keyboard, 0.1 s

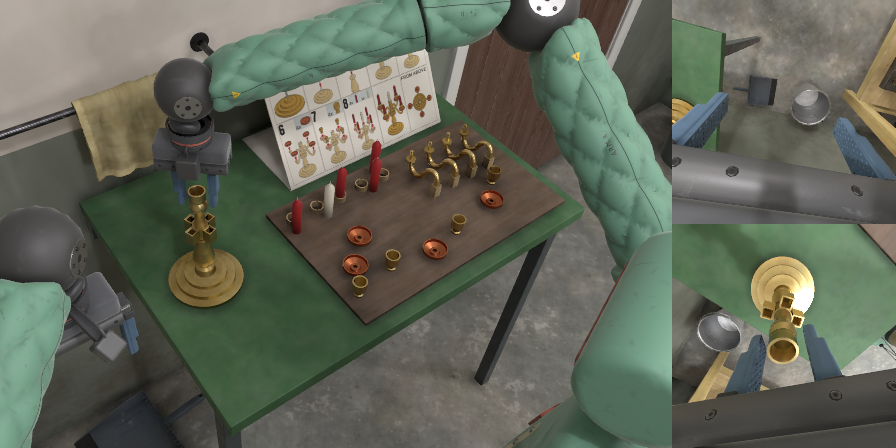R -168 801 781, 0 100 -2, 100 0 -6, 40. L -246 719 414, 0 100 0, -79 0 -62, 110. Base. Camera 1019, 5 74 68, 100 -7 0

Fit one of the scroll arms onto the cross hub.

R> r7 w1
